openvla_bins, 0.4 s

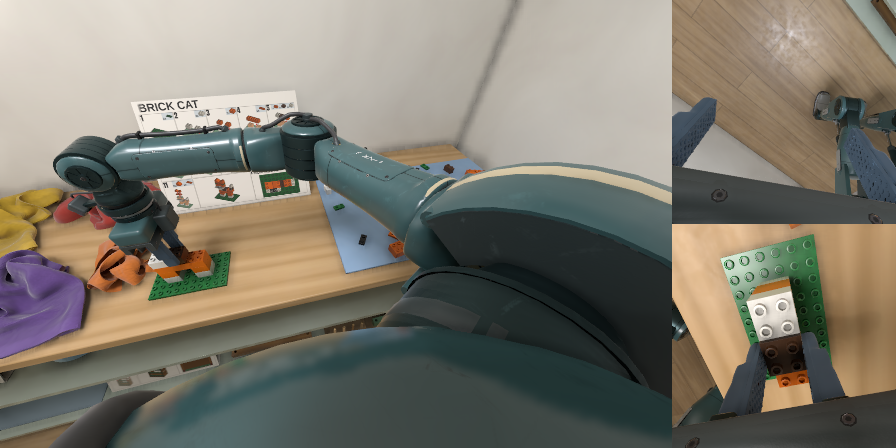R -336 60 465, 0 69 72, -23 -71 67, 31. L -550 298 44, 0 69 72, 72 -50 48, 110. Base. Head -44 46. Camera 463, 0 -69 -72

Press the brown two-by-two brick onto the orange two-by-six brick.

128 133 133 128 128 128 0 128 128 128 128 128 128 255 128 128 128 128 128
